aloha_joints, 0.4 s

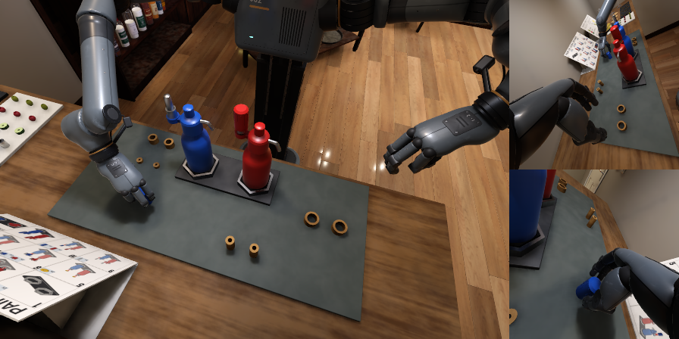R joints 88 60 -104 76 140 -37 -53, 666 -229 63, 0 0 -100, 51 86 0, 42, tips 17 18 124, 26 76 124, 6 76 125, -13 40 67. L joints 80 101 -66 98 133 -71 -44, 540 368 308, 0 0 -100, -51 86 0, 48, tips 17 -15 124, 26 -79 124, 6 -79 125, -13 -40 66. Torso joints 720. Base. Camera 910 147 704, -54 -13 -83, -28 96 4
[1.400, 1.758, -1.160, 1.709, 2.314, -1.245, -0.764, 0.50, 0.017, -0.015, 0.124, 0.026, -0.079, 0.124, 0.006, -0.079, 0.125, -0.013, -0.040, 0.066, 1.534, 1.056, -1.824, 1.324, 2.444, -0.652, -0.926, 0.43, 0.017, 0.018, 0.124, 0.026, 0.076, 0.124, 0.006, 0.076, 0.125, -0.013, 0.040, 0.067, 0.720, 0.000, 0.000, 0.000]

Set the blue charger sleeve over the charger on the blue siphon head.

[1.400, 1.758, -1.159, 1.709, 2.314, -1.245, -0.764, 0.49, 0.017, -0.015, 0.123, 0.026, -0.079, 0.124, 0.006, -0.079, 0.125, -0.013, -0.040, 0.067, 1.535, 1.056, -1.824, 1.324, 2.444, -0.652, -0.926, 0.29, 0.017, 0.025, 0.124, 0.026, 0.069, 0.124, 0.006, 0.067, 0.125, -0.013, 0.040, 0.067, 0.720, 0.000, 0.000, 0.000]
